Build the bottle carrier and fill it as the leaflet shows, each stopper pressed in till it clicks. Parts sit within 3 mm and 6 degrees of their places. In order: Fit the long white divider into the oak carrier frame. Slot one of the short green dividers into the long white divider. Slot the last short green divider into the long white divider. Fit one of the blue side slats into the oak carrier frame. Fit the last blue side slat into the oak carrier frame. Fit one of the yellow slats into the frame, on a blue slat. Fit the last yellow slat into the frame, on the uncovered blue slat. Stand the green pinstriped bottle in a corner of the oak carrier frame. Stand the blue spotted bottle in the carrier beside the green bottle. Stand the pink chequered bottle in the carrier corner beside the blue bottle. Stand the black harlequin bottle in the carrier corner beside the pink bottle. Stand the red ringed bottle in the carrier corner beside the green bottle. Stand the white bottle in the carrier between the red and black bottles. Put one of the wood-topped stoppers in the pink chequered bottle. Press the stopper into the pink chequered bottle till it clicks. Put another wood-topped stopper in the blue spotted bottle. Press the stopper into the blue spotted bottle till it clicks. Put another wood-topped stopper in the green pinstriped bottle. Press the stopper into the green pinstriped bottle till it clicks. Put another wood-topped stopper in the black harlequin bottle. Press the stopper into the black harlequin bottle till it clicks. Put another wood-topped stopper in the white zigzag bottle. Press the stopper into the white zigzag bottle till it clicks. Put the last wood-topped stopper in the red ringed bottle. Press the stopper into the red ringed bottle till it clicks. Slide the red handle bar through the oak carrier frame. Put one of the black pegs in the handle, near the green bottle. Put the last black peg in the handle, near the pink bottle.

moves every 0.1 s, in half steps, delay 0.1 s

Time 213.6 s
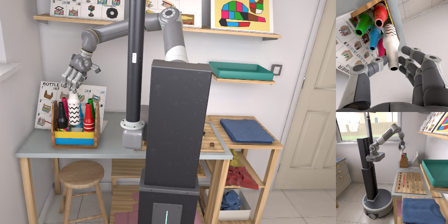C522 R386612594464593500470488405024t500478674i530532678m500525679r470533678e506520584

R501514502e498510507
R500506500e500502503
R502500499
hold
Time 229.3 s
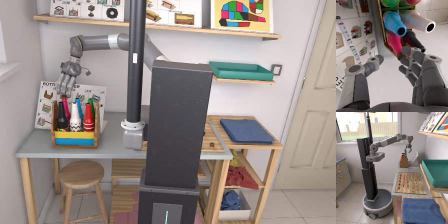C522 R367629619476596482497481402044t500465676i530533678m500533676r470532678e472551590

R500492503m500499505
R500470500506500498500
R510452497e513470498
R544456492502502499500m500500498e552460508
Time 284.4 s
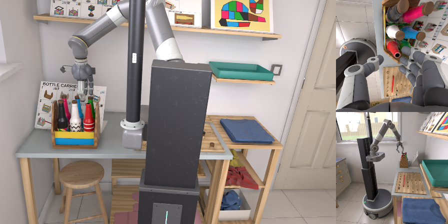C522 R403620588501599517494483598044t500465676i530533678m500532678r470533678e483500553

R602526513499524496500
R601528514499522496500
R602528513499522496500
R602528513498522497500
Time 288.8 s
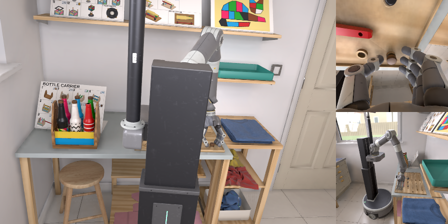C522 R585691611517597483597486521044t500465676i530533678m500533678r470533678e556535584

Rt500510500m500490500
Rm500491501
Rm500491501
Rm500490500
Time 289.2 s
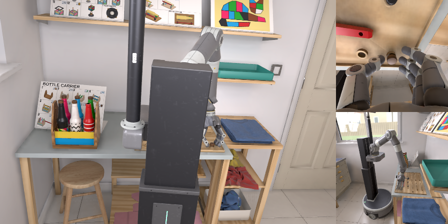C522 R584691611518597483597486521033t500471676i530533678m500527678r470533678e555535584

Rm500490499
Rm500489499
Rt500503500m500488498
Rt500505499m500487497
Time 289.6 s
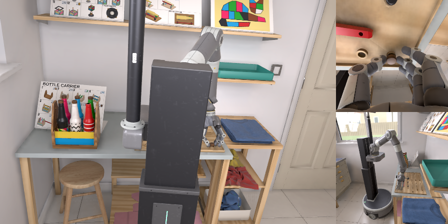C522 R585691611518597483597486521023t500473676i530533678m500520680r470533678e555535583

Rt500506499m500484495
Rt500508498m500483493
Rt500510497m500483493
Rt500511496m500483493
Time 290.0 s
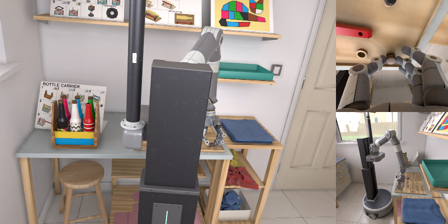C522 R585691611518597483597486521022t500473677i530533678m500518680r470533678e555535583

hold
hold
R498492501
R497478500
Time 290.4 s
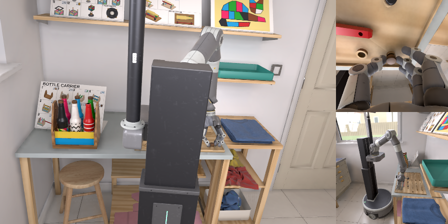C522 R585691611518597483597486521021t500474676i530533678m500519680r470533678e555535583

R494458499500496500500
R483442498500492500500
R456438495499482498500t500502500m500492497
R427440493499474498500t500503500m500489496e449438476
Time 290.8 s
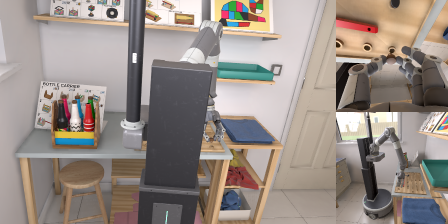C522 R582681611519597484595486526021t500474676i530533678m500519680r470533678e553527580

R411446492500472500500t500504499m500485494
R407452490500474500500t500507498m500483493
R404458493500474500500t500510497m500483493
R401462492497474500500t500513495m500483493
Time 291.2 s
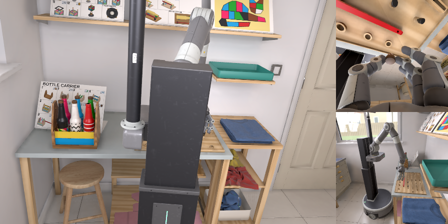C522 R562669609522597489588485546022t500472677i530533678m500517678r470533678e540514575

R400464491497476500500
R402466489498476501500e451468475
R400466491500476500500t500504499m500496499e457470473
R400466491500476500500t500506499m500494499
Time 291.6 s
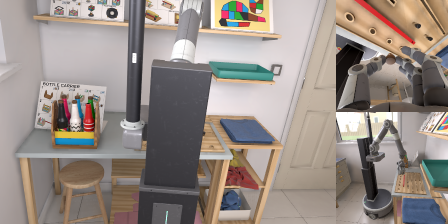C522 R539661607524597493577485562021t500473676i530533678m500517679r470533678e527506570

R400468491498476501500t500508499m500491498
R400468491498476501500t500510498m500487496
R401468492500476500500t500512498m500484495
R400468491500476500500t500513497m500483494
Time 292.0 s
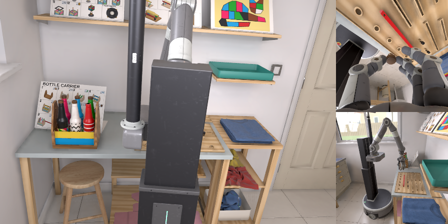C522 R517653605526597498564484576022t500474677i530533678m500519680r470533678e517500563

R400468491498476501500
R401468492498476501500
R400468491500476500500
R400468491500476500500
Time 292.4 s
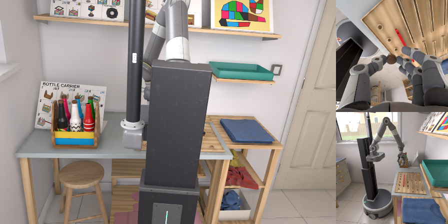C522 R495646604526597503548484586021t500475677i530533678m500519680r470533678e508497557

R400466491498476501500e479496489
R401468492498476501500e480500493
R401468492500476500500e475502494
R400468491500476500500
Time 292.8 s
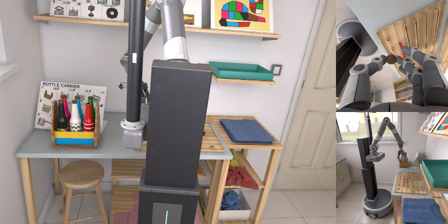C522 R472638602525597508531484594021t500475677i530533678m500519680r470533678e502495554

R400468491500476500500
R400468491500476500500
R401468492500474500500
R400470491498474501500
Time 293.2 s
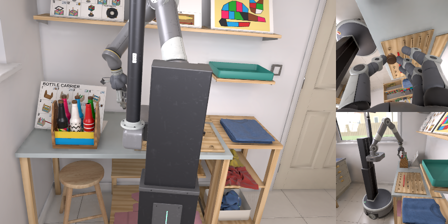C522 R450631600523596513513484598021t500475677i530533678m500519680r470533678e495496553

R400470491500476503500
R400472491501474502500
R398474492500474500500
R398478492500472500500
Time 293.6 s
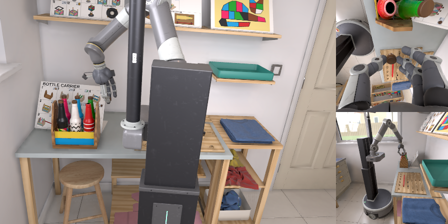C522 R427625598520597517493484598021t500475677i530533678m500519680r470533678e487499554

R398484492501470502500e458526514
R404494490501470502500e458528517
R432512494501474502500e465526514
R462526496501482502500
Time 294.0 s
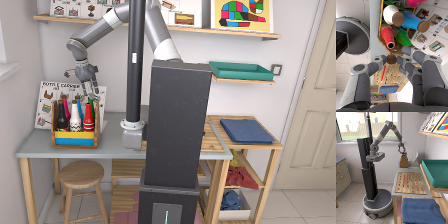C522 R405622596516596521471484594021t500475677i530533678m500519680r470533678e477505557

R487520500501492502500
R500508500
hold
hold
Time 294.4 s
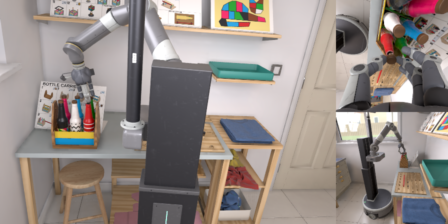C522 R402626596514596522466484593021t500475677i530533678m500519680r470533678e474508559

R500500500
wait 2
R501504502493498498500
R501508502488498497500
R501512504490500500500
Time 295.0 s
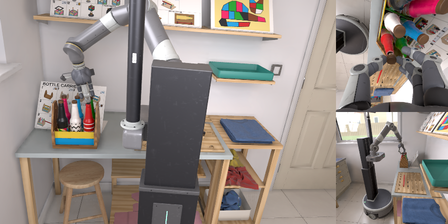C522 R402626596515597520465486593021t500475677i530533678m500519680r470533678e474509560

R501514502
R502516499500500500500
R502516499
R500510500
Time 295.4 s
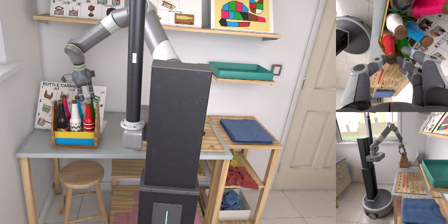C522 R403629596515598516465490593021t500475677i530533678m500519680r470533678e473511562

R500504500
hold
hold
Rt500500499m500497499
Rt500499500m500499500
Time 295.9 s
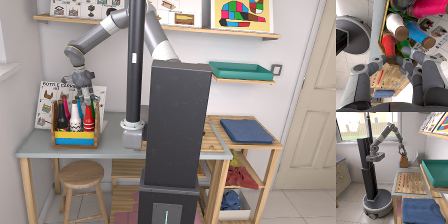C522 R402631596515597516465490593022t500475677i530533678m500520680r470533678e473511562

Rt500499500i500502500m500501500r500502500
R500498500t500498500i500503500m500503500r500503500
Rt500497500i500505500m500504500r500505500
R500498500t500489499i500508500m500511499r500508500
R502492499t500492499i500504500m500512498r500504500
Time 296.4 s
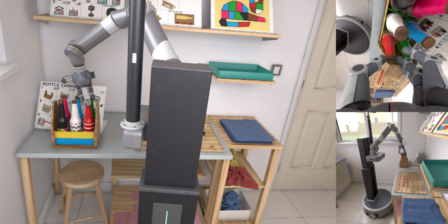C522 R402631596515597516465490593027t500472677i530535678m500523680r470535678e473511562

R502484499i500501500m500509498r500501500
R502476493t500499499i500496500m500504499r500496500
R505474486503500500500i500494500r500494500
R511484472506500501500i500494500r500494500
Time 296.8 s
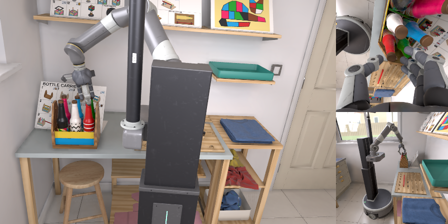C522 R403627596515598516465490593045t500464676i530539678m500533678r470539678e474509561

R514494459508500501500m500499500
R512506466508500501500
R507516480
R504522492
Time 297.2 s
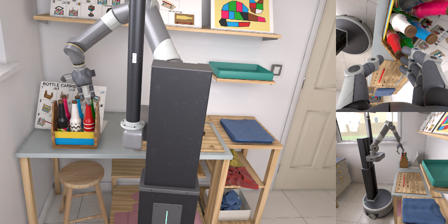C522 R405626589514597522465484592044t500465676i530533678m500533678r470533678e476505555

R502524499
R502532499
R502538499m500500501
R504536499
